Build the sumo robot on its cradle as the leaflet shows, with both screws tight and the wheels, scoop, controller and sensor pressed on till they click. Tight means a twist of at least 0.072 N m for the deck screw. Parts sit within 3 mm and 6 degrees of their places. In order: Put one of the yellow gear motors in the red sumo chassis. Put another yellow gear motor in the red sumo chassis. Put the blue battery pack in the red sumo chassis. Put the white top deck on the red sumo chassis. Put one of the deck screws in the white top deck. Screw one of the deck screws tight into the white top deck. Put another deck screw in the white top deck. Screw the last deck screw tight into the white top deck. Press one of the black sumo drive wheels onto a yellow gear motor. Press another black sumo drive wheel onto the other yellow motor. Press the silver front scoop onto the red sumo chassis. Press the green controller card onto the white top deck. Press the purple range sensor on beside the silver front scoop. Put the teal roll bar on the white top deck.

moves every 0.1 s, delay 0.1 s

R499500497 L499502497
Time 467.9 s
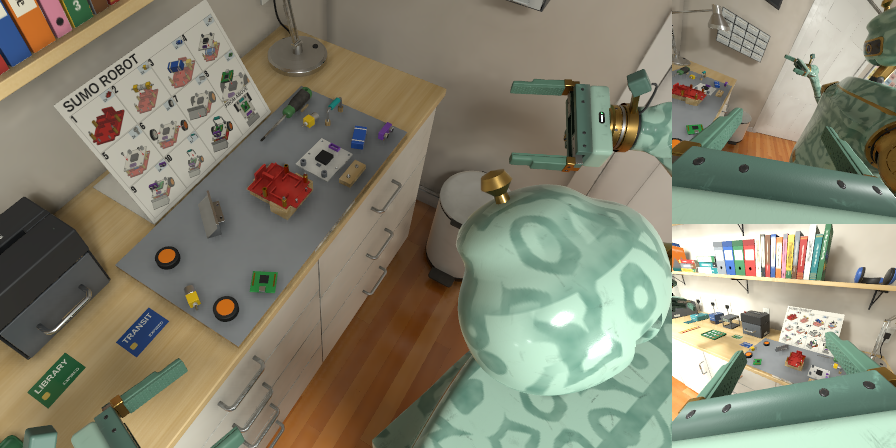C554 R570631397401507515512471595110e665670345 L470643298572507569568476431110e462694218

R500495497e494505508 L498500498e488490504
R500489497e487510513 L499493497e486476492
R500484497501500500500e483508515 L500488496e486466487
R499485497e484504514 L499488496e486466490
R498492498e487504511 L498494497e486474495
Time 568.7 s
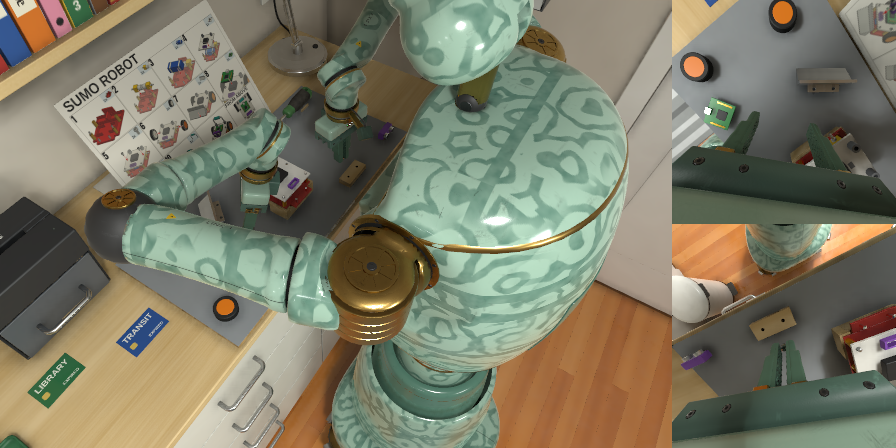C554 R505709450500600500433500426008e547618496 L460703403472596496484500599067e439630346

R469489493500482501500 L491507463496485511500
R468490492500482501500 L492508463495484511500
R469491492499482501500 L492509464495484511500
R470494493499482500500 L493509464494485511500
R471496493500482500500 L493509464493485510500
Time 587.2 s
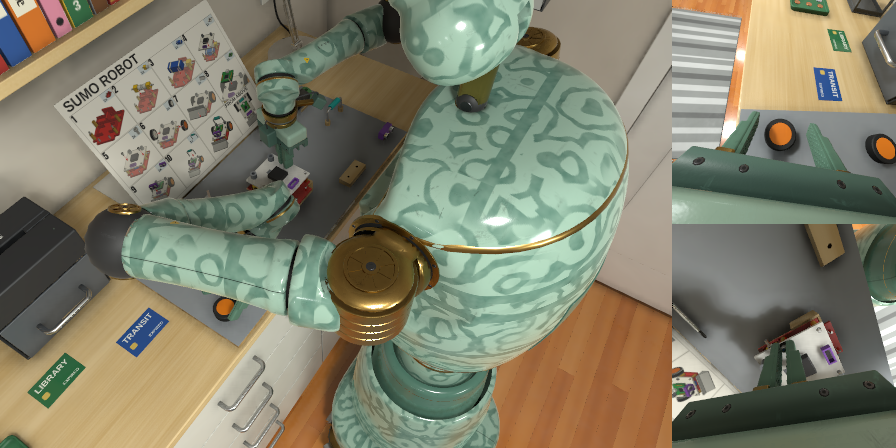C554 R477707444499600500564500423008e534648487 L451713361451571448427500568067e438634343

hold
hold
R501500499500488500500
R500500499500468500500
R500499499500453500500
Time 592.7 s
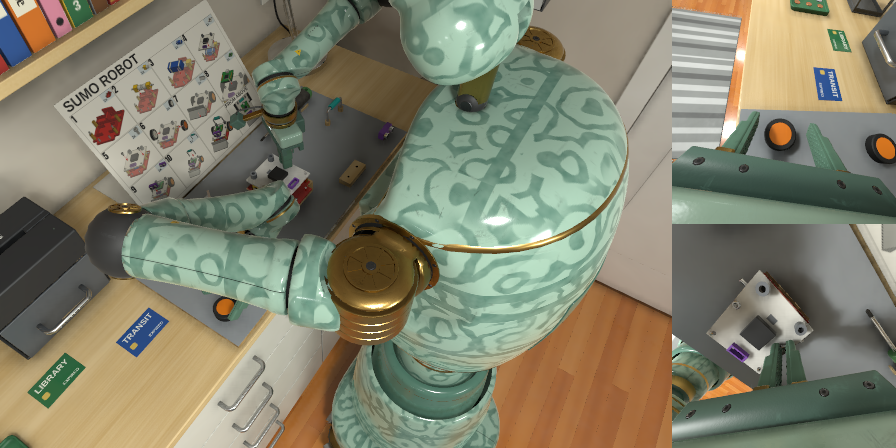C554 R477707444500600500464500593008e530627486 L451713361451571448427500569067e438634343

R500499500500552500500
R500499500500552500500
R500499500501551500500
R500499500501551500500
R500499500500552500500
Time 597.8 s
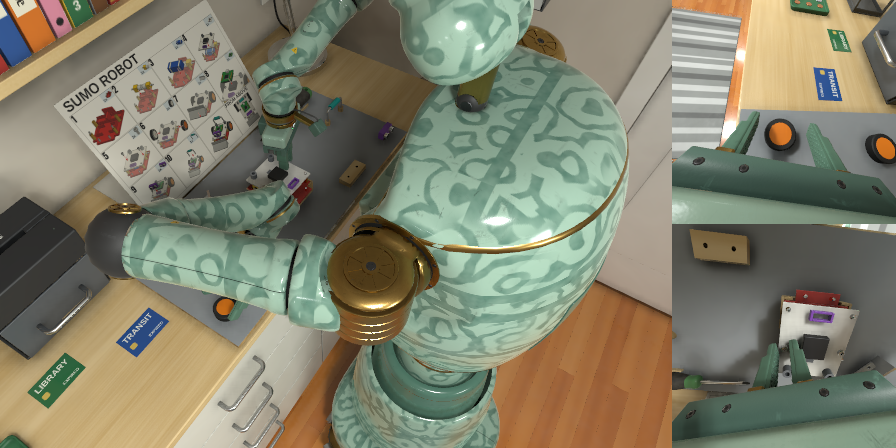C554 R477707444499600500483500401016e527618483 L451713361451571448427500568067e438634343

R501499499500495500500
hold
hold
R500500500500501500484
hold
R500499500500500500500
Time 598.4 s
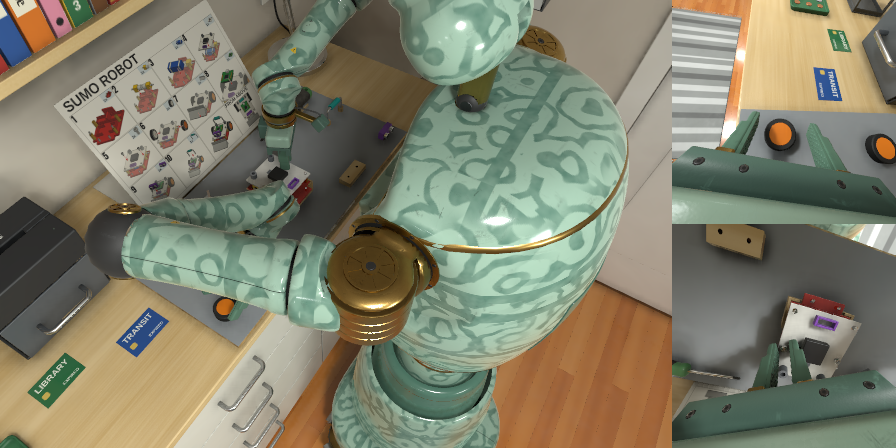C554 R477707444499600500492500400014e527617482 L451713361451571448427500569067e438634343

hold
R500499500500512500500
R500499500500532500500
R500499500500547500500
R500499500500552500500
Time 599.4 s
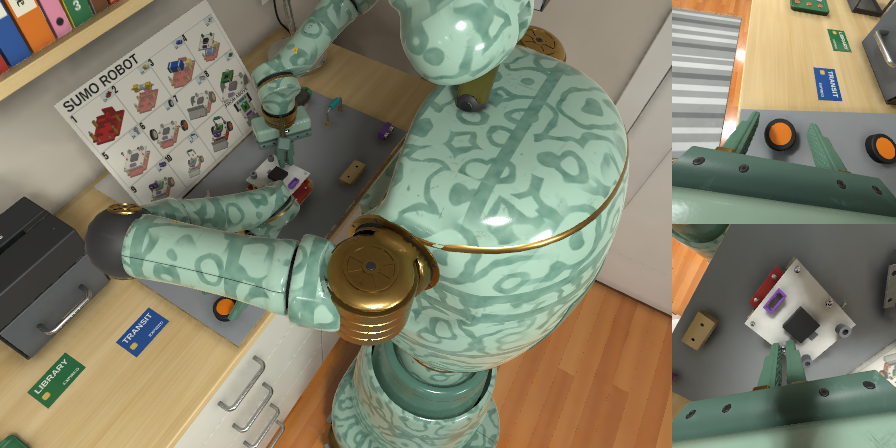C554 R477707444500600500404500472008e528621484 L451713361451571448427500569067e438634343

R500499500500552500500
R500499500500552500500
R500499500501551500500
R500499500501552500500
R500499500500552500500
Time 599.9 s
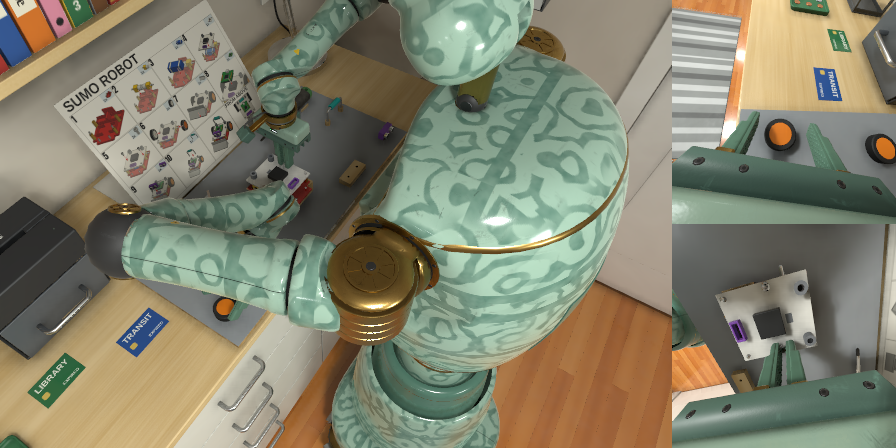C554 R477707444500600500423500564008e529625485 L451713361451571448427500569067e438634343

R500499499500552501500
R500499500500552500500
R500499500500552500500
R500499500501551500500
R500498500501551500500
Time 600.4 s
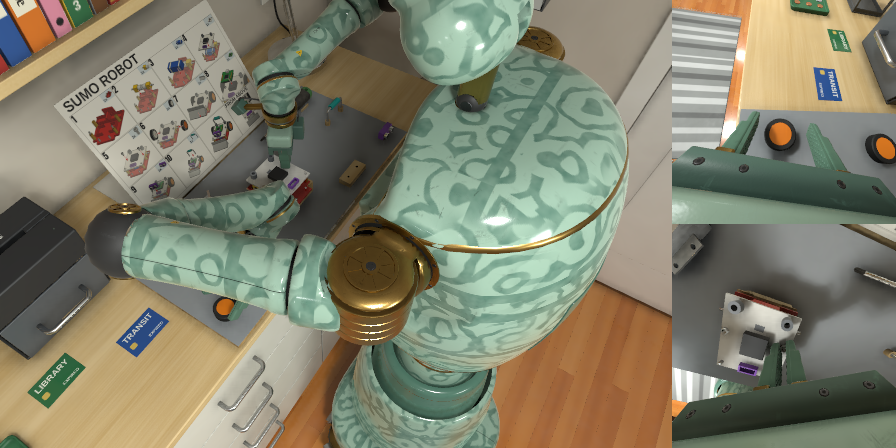C554 R477707444499600500511500599008e531631487 L451713361451571448427500568067e438634343

R500498499500552500500
R500498499500552500500
R500499500500552500500
R500499500500551500500
R500499500500552500500
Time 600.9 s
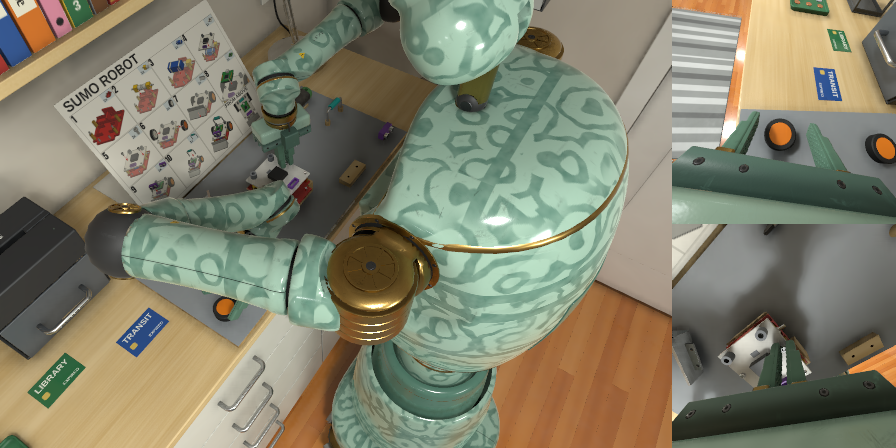C554 R477707444499600500589500546008e532637487 L451713361451571448427500569067e438634343

R500499500500552500500
R500499500500552500500e502509500
R500499500500552500500
R500499500500551500500
R500499500500540500500
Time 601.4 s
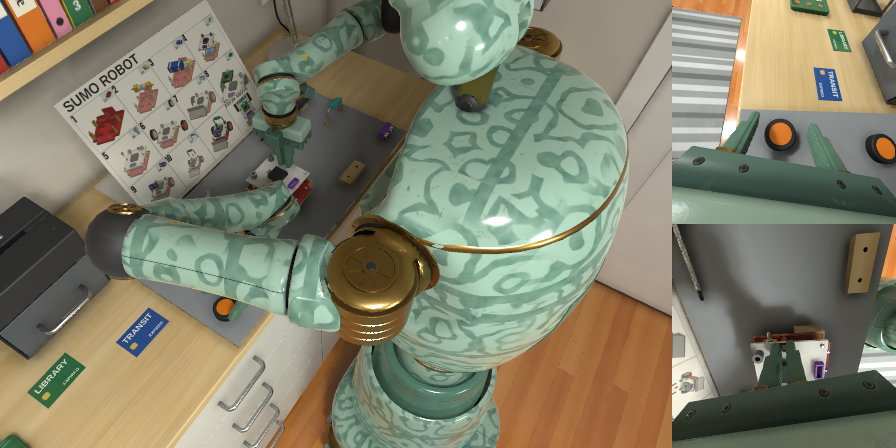C554 R477707444499600500588501452008e533643488 L451713361451571448427500568067e438634343

R500499500500519500500
hold
hold
R500499500500499500514
R500499500500499500508
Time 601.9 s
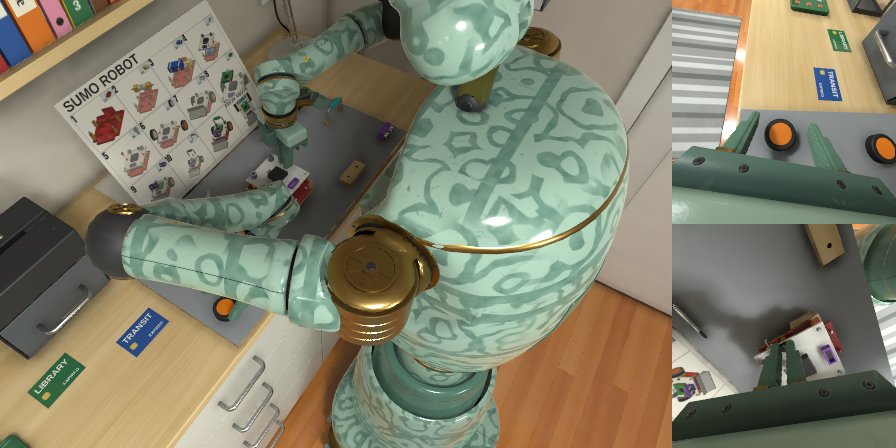C554 R477707444499600500564501423008e534646487 L451713361451571448427500568067e438634343

hold
hold
R501500499500496500500
R501500499500478500500
R500499499500458500500
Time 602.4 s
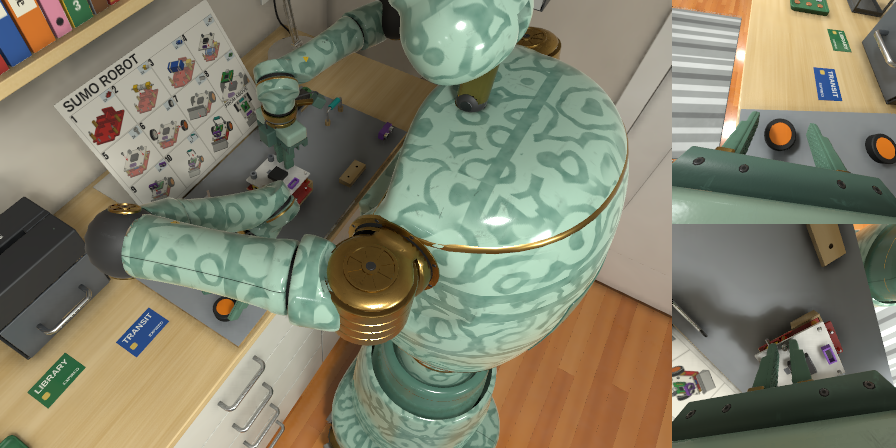C554 R477707444499600500566501425016e534646487 L451713361451571448427500568067e438634343

R500499499500450500500
R500499500500448500500
R501499500500448501500
R501500500500448501500
R501500500500448500500
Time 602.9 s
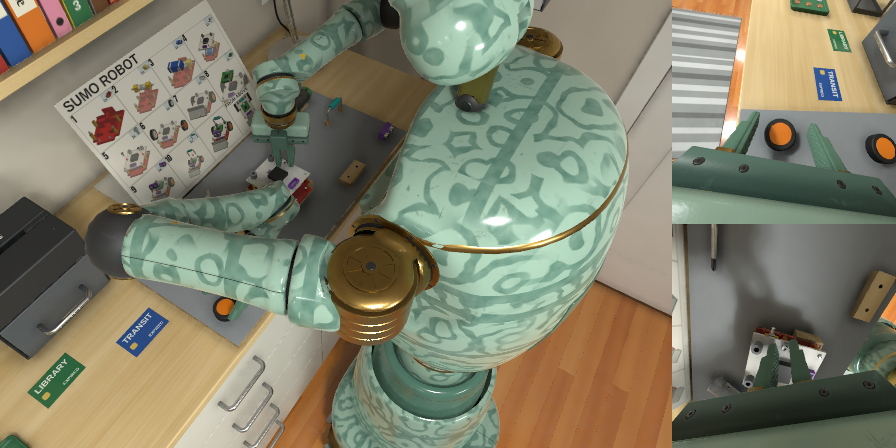C554 R476707443499600501600501505016e532639488 L451713361451571448427500569067e438634343

R500499500500448500500
R500499500500449500500
R500499500500449500500
R500499500500448500500
R501500499500448500500
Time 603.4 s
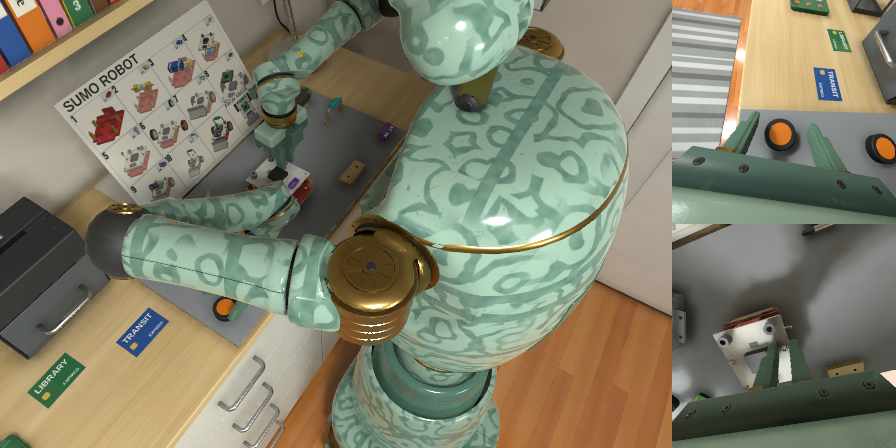C554 R476707444499600501552500586016e531633487 L451713361451571448427500569067e438634343

R501500499499449500500
R501499500499449500500
R500499501500448501500
R500499500500448500500
R500499499500448500500
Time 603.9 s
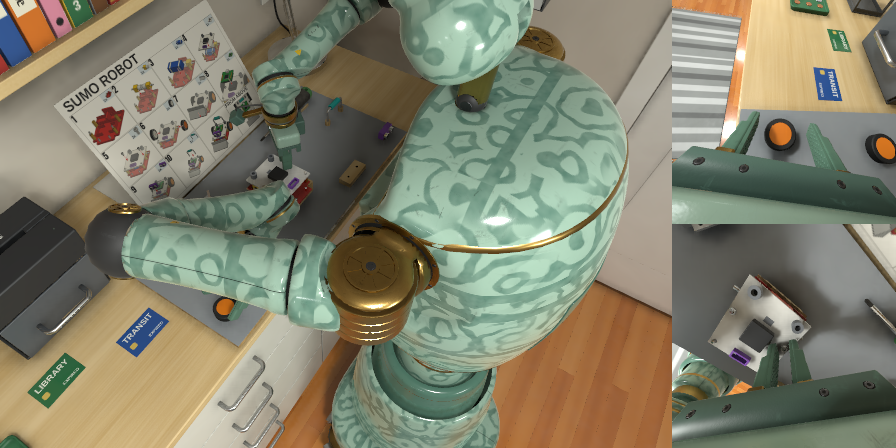C554 R477707444499600500457499590016e530627486 L451713361451571448427500569067e438634343

R501500499500448500500
R501500500500448500500
R500499500499449500500
R500499500499449500500
R501500500500448500500
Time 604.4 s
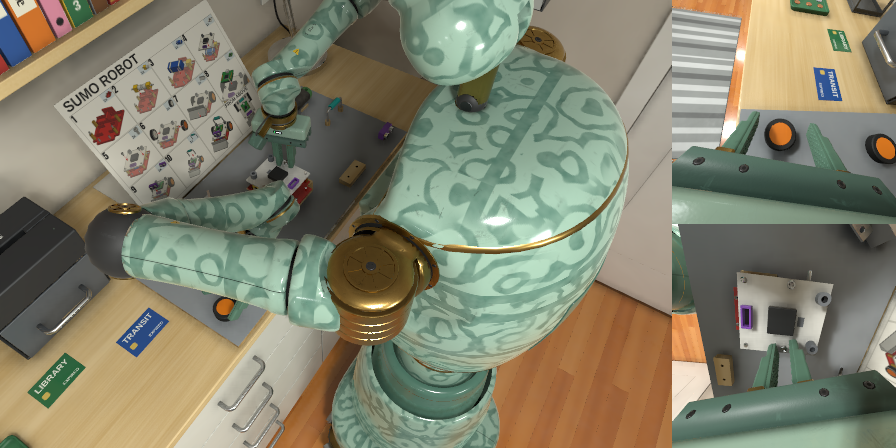C554 R476707443500600500401499514016e528623484 L451713361451571448427500568067e438634343

R501500500500448500500
R500499500500449500500
R500499499500448500500
R500499500500448500500
R501499500499448500500
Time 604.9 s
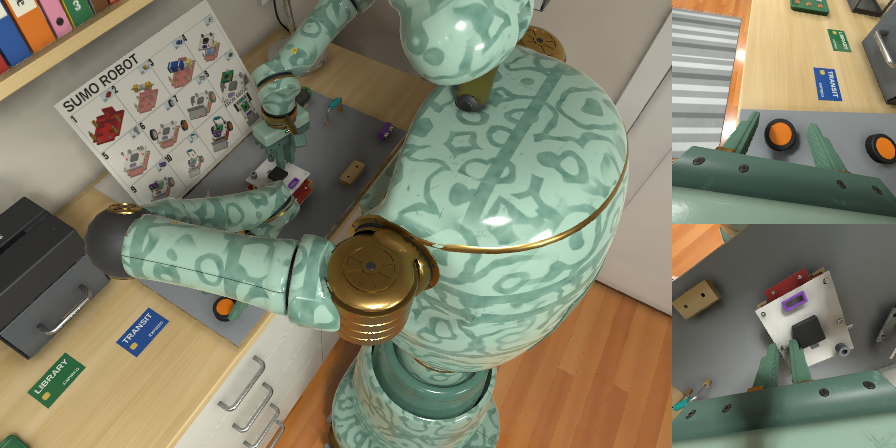C554 R476707443499600501434500425016e527619483 L451713361451571448427500568067e438634343

R501500500499452500500
R501500500500470500500
hold
hold
hold
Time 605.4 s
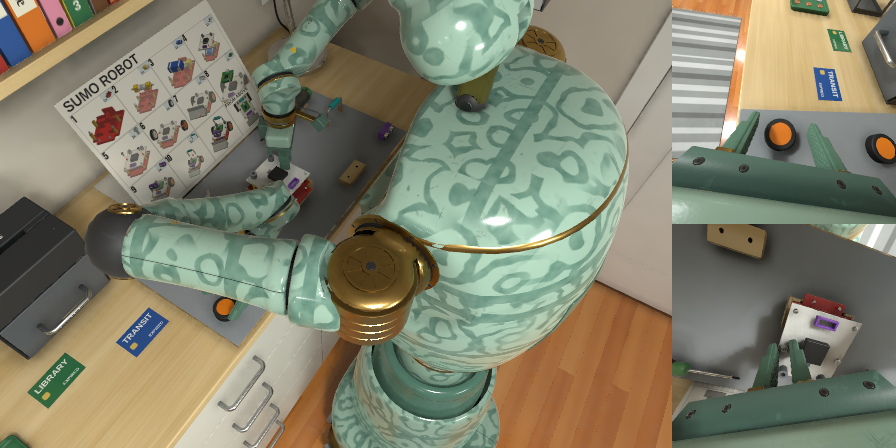C554 R477707444500600500494500400016e527617482 L451713361451571448427500569067e438634343

R500499500500500500484
hold
hold
hold
R500499500500512500500
R500499500500533500500
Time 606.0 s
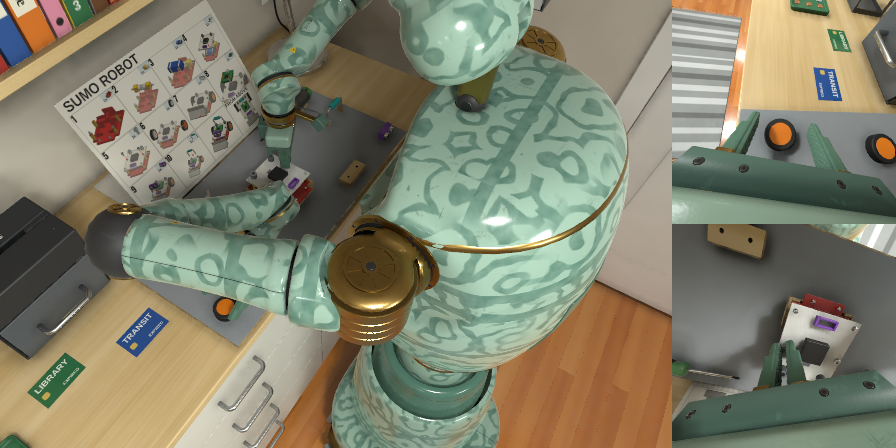C554 R477707444500600500494500400008e527617482 L451713361451571448427500569067e438634343

R500499500500547500500
R500499500501551500500
R500499500501552500500
R500499500500552500500
R500499500500552501500
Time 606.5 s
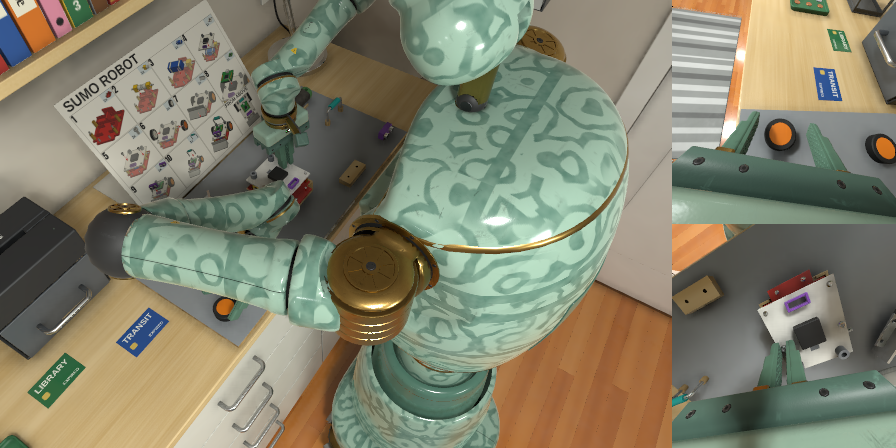C554 R477707444500600501423500436008e527620483 L451713361451571448427500569067e438634343

R500499500500552501500
R500499500500552500500
R500499500500552500500
R500499500500552500500
R500499500500552500500
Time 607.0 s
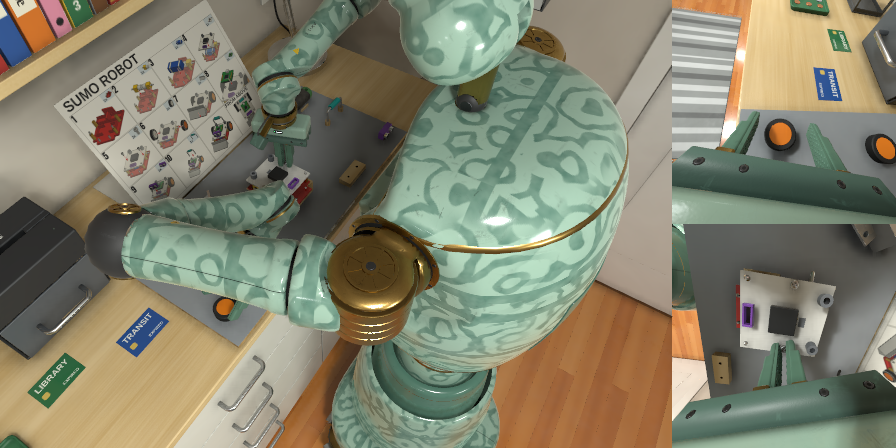C554 R477707444499600500404499529008e529624485 L451713361451571448427500568067e438634343

R500499500501552500500
R500499500501552500500
R500499500500551500500
R500499500500552500500
R500499500500552500500e501506501
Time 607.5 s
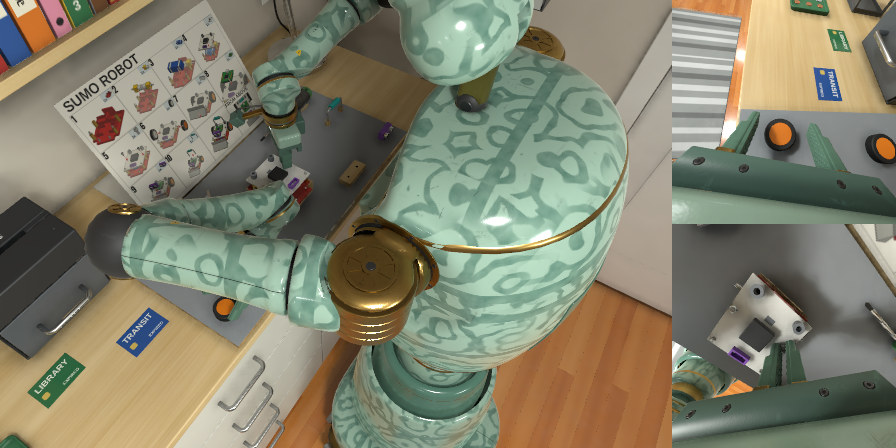C554 R477707444499600500472500596008e530628486 L451713361451571448427500569067e438634343

R500499499500552500500
R500499499500551500500
R500499499500551500500
R500499499500552500500
R500499499500552500500
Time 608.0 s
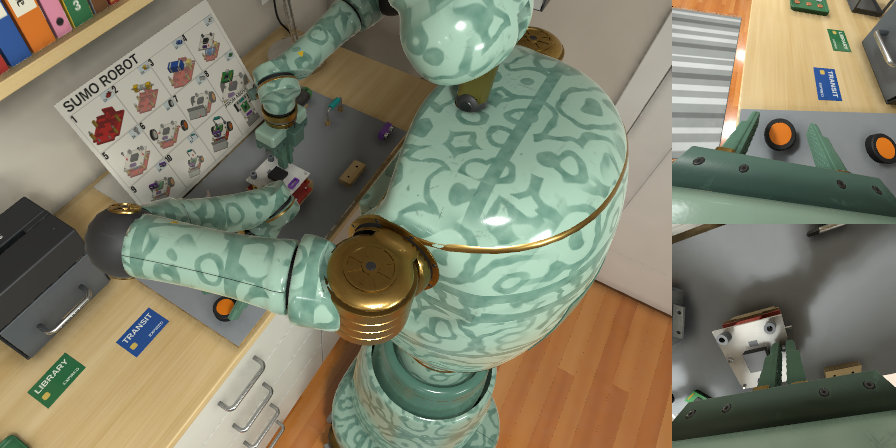C554 R477707444499600500564500577008e531633487 L451713361451571448427500569067e438634343

R500499499500552500500
R500499499500552500500
R500499500500552500500
R500499500500552499500
R500499499500552500500
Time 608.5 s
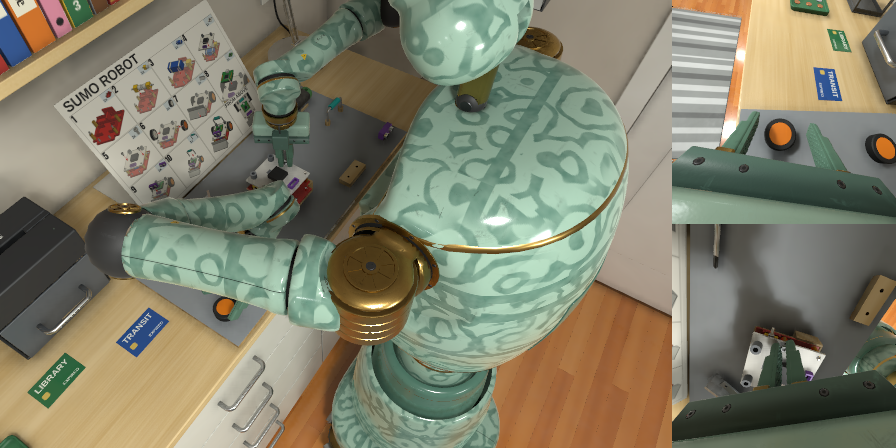C554 R477707444499600501599501489008e533640488 L451713361451571448427500568067e438634343

R500499499500552500500
R500499499499540500500
R500499500499519500500
hold
hold
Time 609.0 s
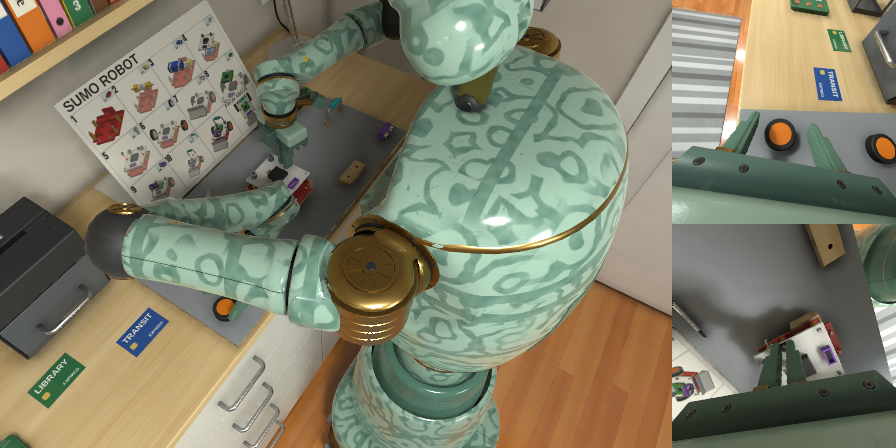C554 R477707444499600500564500423008e534646487 L451713361451571448427500568067e438634343

R500499500500500500515
R500499500500500500508
R500499499500496500500
R501499499500477500500
R501500499500458501500
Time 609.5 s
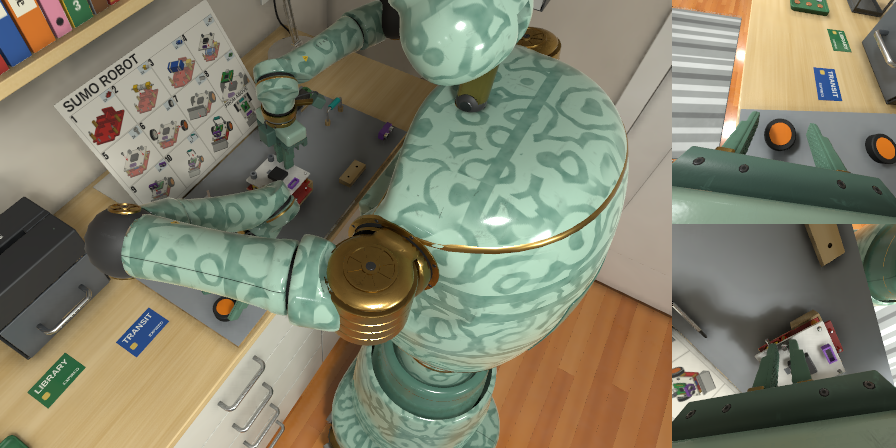C554 R476707444500600500565500424016e534645487 L451713361451571448427500568067e438634343

R501500500500450501500
R500499500500448500500
R500499500500448500500
R500500499500448500500
R501500500500448501500
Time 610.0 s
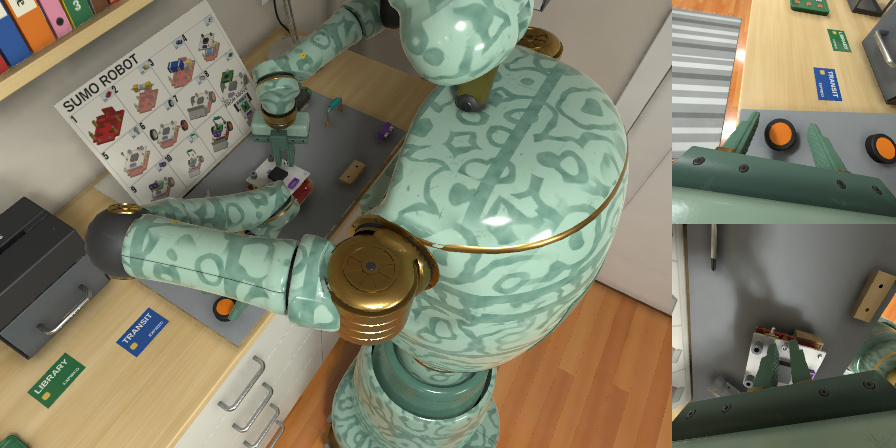C554 R476707444500600500600500504016e532639488 L451713361451571448427500569067e438634343

R501499500500448501500
R501499500500448500500
R500499500500448500500
R500499500500448500500
R501500499500448500500
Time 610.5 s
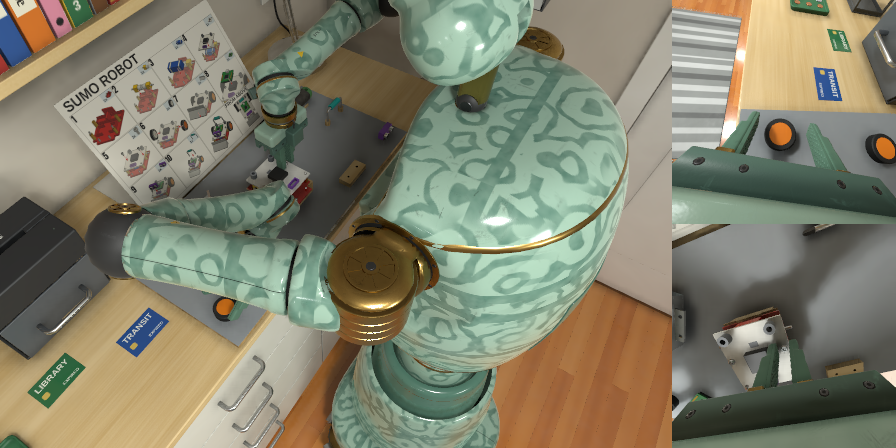C554 R476707444499600500551500586016e531632487 L451713361451571448427500569067e438634343

R501499500500448500500
R500499500499449501500
R500499500499448501500
R501500500500448500500
R500499500500448500500
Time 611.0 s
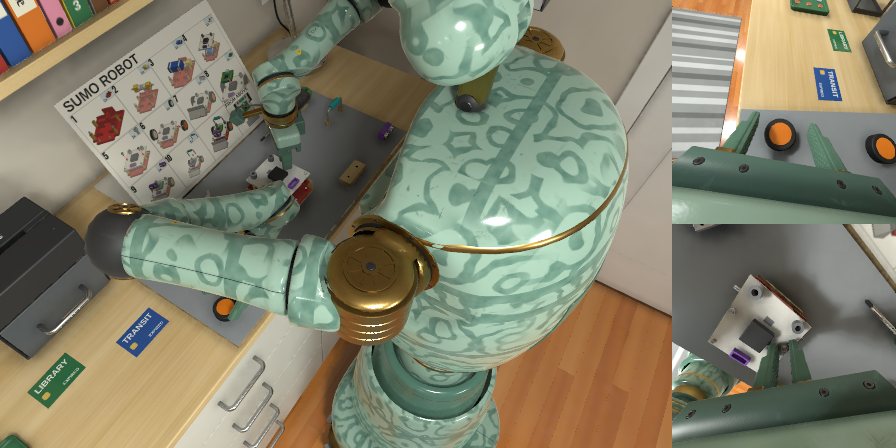C554 R477707444499600500457500590016e530627486 L451713361451571448427500569067e438634343

R500499500500448500500
R501499499500448500500
R501500499500447500500
R500500500500448500500
R500500500500449500500
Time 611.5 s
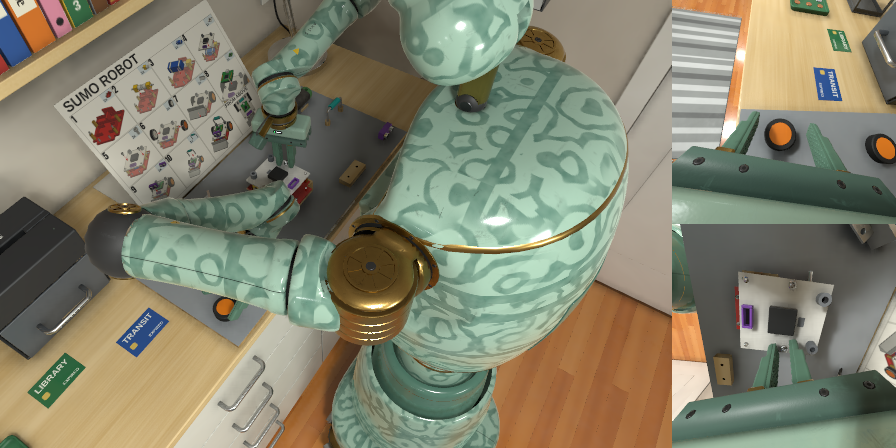C554 R477707443499600501401499512016e528622484 L451713361451571448427500568067e438634343

R501499500499448500500
R501499500499448500500
R500500500500449500500
R500499500500452500500
R500499499500470500500
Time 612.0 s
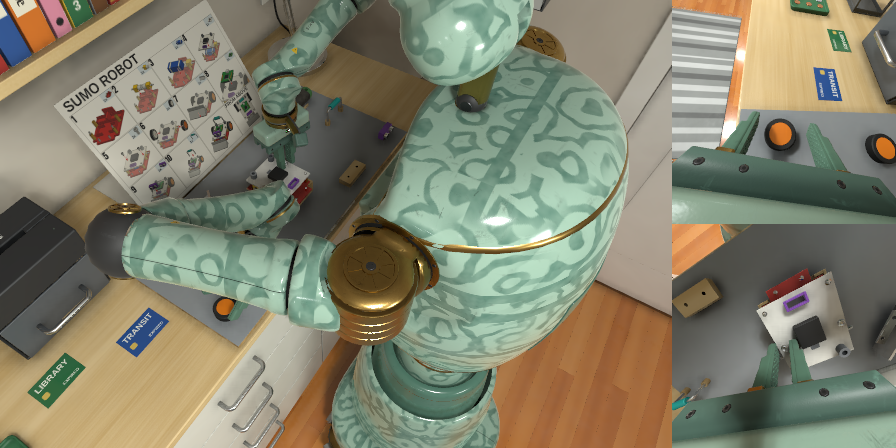C554 R477707444499600500435500424016e527619483 L451713361451571448427500569067e438634343

hold
R501500500500499500500
hold
R501499500500500500484
hold
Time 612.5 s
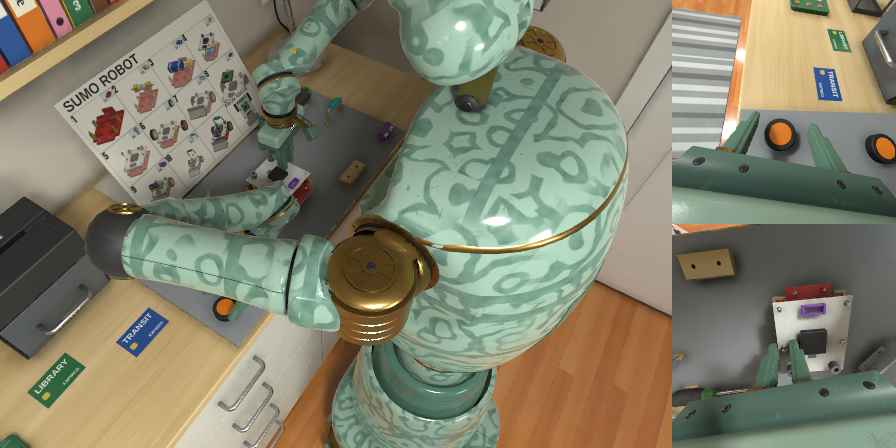C554 R477707444499600500457500410016e527618483 L451713361451571448427500569067e438634343

hold
hold
R500500500500504500500
R500500500500522500500
R500500500500541500500
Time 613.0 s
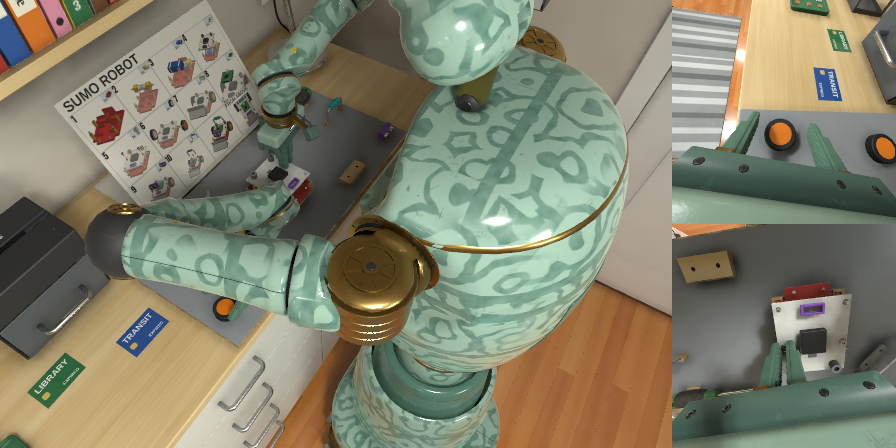C554 R477707444500600500451500413008e527618483 L451713361451571448427500569067e438634343

R500500500500550500500
R500500500500552500500
R500500500500552500500
R500500500501552500500
R500500500501552500500e501503501
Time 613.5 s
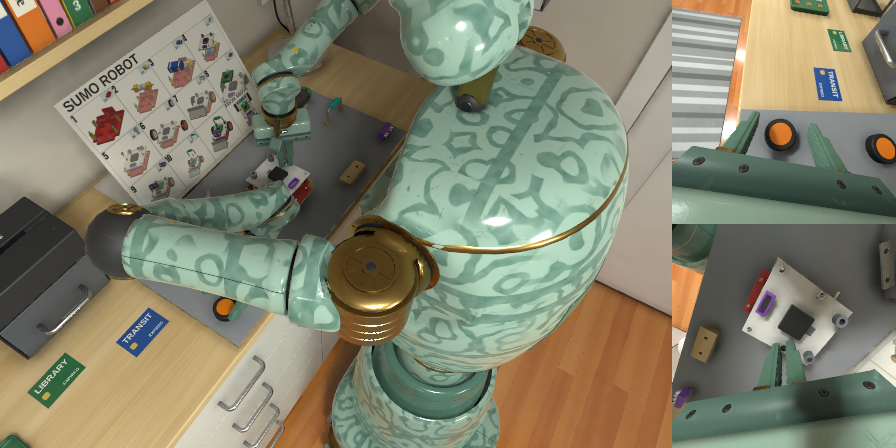C554 R477707444500600500401500489008e528621484 L451713361451571448427500569067e438634343

R500500500500553500500
R500500500500552500500
R500500500500552500500
R500499500500552500500
R500499500500552500500
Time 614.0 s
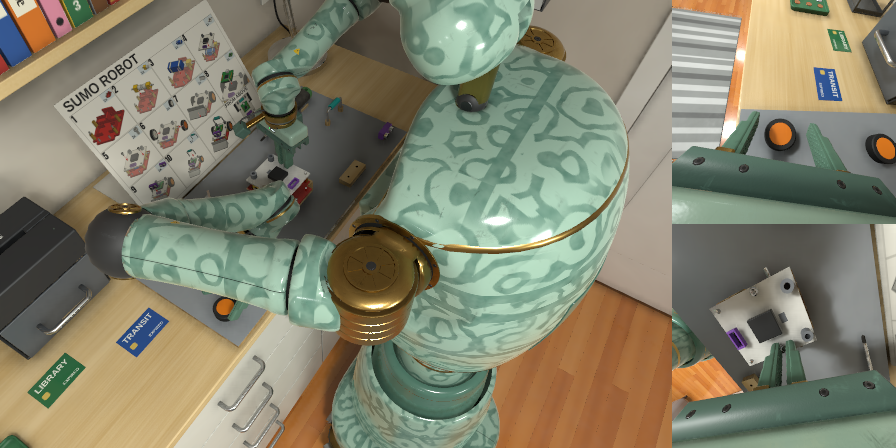C554 R477707444500600500436500577008e529625485 L451713361451571448427500569067e439634343

R500499500501552500500
R500499500501552500500
R500499499500552500500
R500499499500552500500
R500499499500552500500
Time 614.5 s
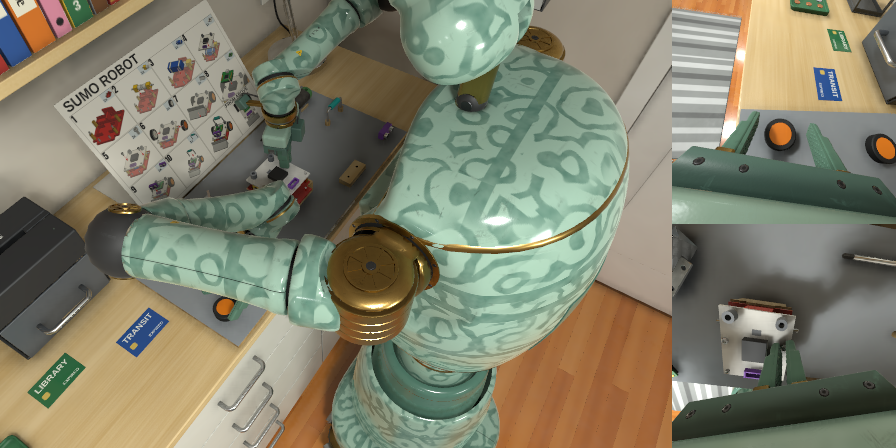C554 R477707444499600500529500596008e530630487 L451713361451571448427500569067e439634343

R500499499500552500500
R500499499500552500500
R500499499500551500500
R500499499500552500500
R500499499500552500500
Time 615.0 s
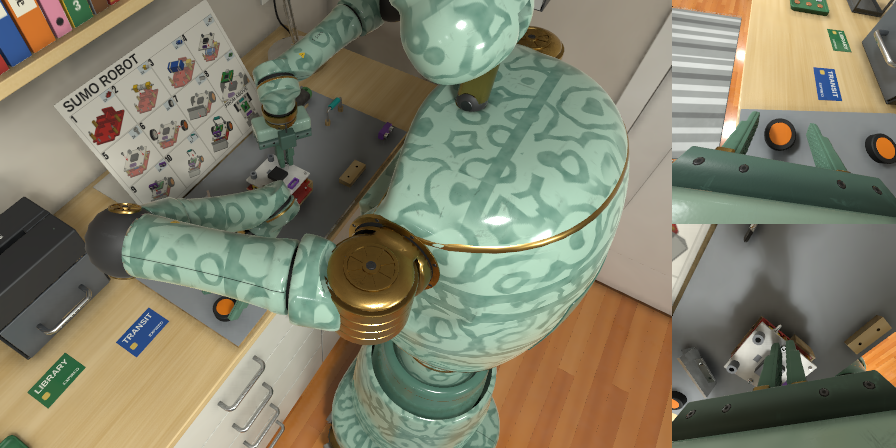C554 R477707444499600500596501528008e532636487 L451713361451571448427500569067e439634343

R500499500500552500500
R500499500500552500500
R500499499500553500500
R500499499500548500500
R500499500500530500500
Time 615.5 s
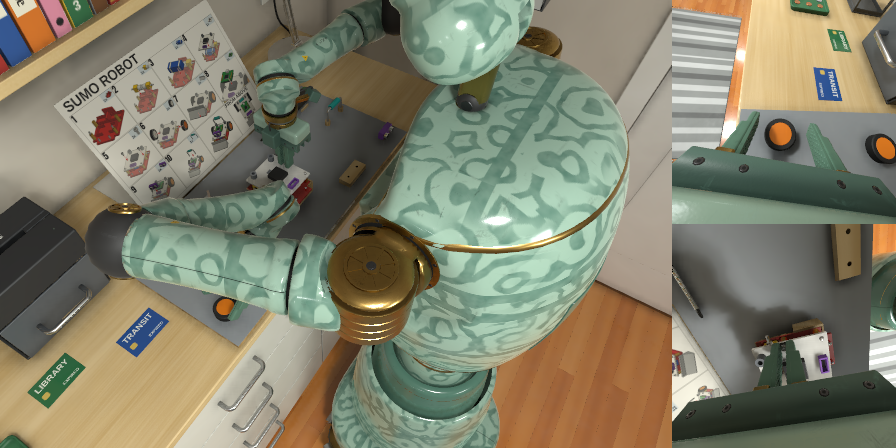C554 R477707444499600500576501436007e533643487 L451713361451571448427500568067e439634343

R500499500
R500499500500502500500
hold
hold
R500499500500499500515
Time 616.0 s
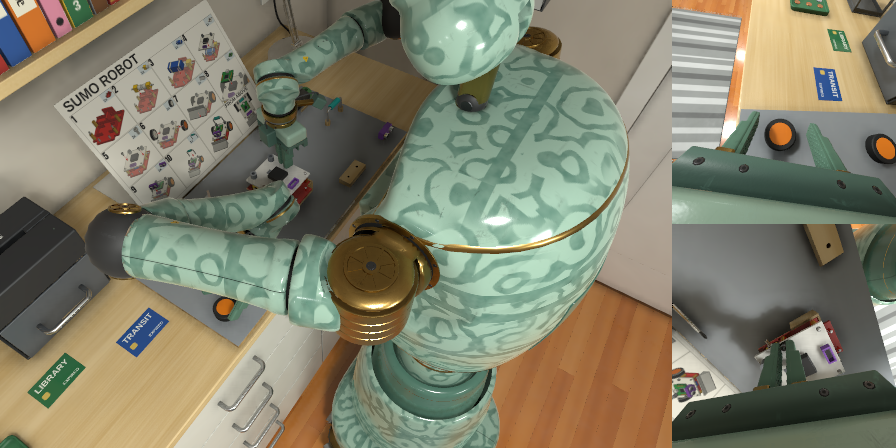C554 R477707444500600500564500423008e534645487 L451713361451571448427500568067e439634343

R500499500500499500508
R500500499500497500500
R501500499500484500500
R501500500500469501500
R501500500500463501500
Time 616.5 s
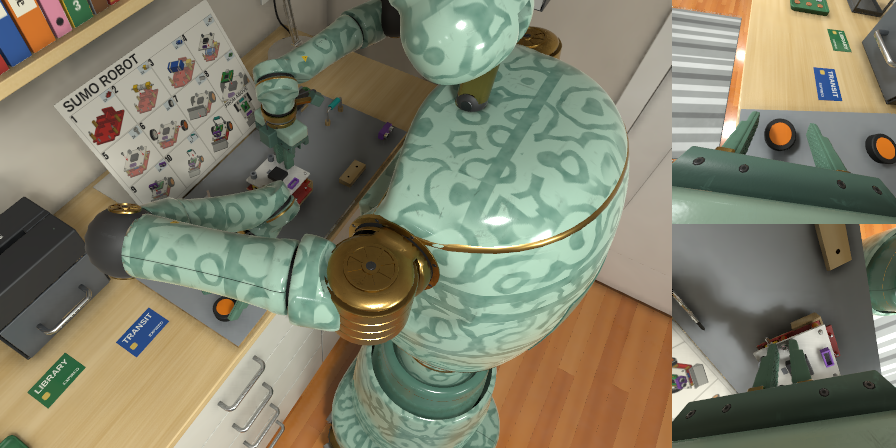C554 R476707443499600500576501435016e534644487 L451713361451571448427500568067e439634343

R500499500500462500500
R501499499500462500500
R501499499500464500500
R501500500500478500500
R500500500500492500500
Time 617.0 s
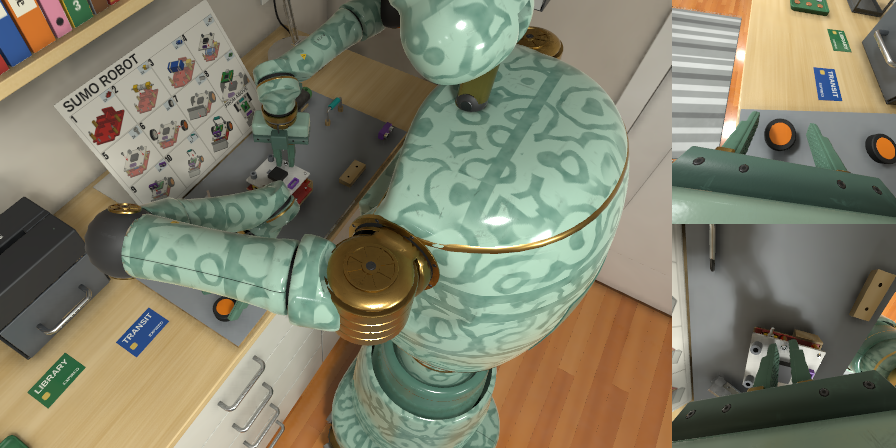C554 R477707443499600500600501498016e533639488 L451713361451571448427500569067e439634343

hold
R500499500
R501499500500501500484
hold
hold
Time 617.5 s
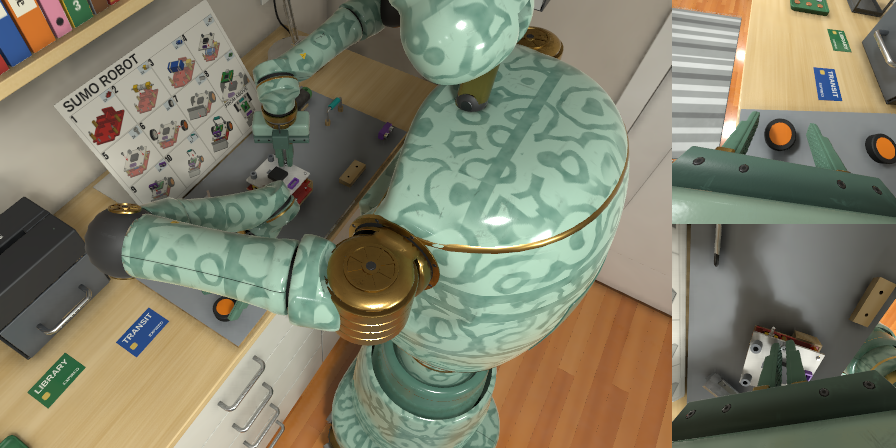C554 R477707444499600500600501500008e533639488 L451713361451571448427500569067e439634343

hold
R500500500500503500500
R500500500500519500500 L501504501
R500500500500537500500 L502508502
R500500500500545500500 L501512501
R500500499500546500500 L501514500
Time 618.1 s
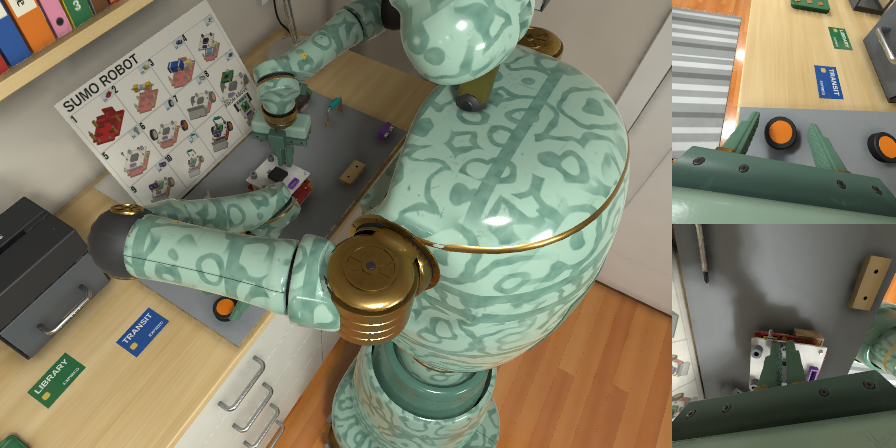C554 R477707444499600500596501472007e533641488 L451715361451570448427500568067e439636344

R500500499501546500500e501508499 L501511499
R500500499500543500500 L500506500
R500500500500527500500 L500502500
hold
hold
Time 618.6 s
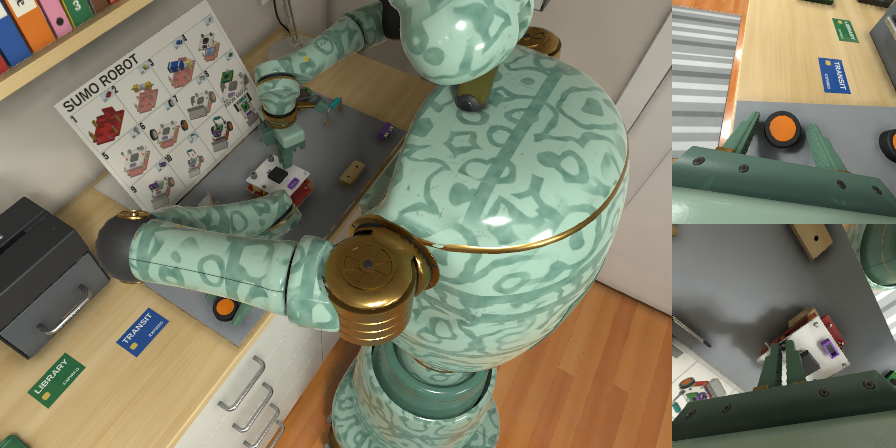C554 R477707443499600501551501414007e534646487 L451720361451570448427500568067e439639345

R500500500500500500500 L500500500
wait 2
R500500500500500500515
R500500500500500500509
hold
R501499499
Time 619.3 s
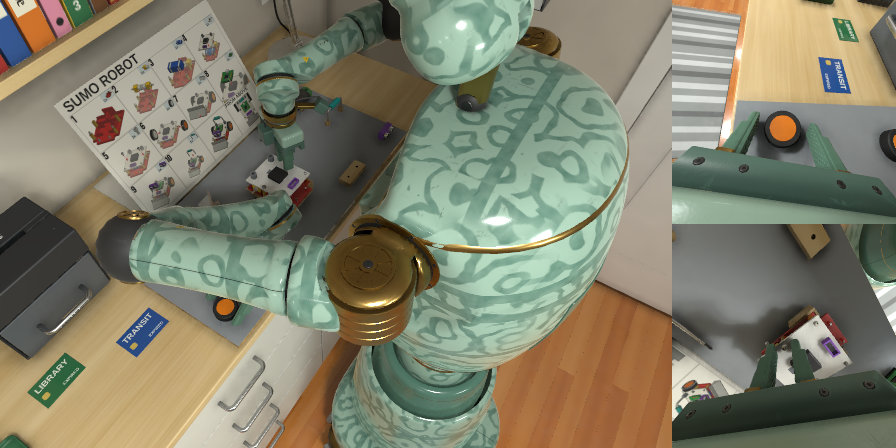C554 R476707444499600500550501413016e534646487 L451720361451571448427500568067e439639345

hold
hold
hold
R500500500500477500500
R500500500500454500500
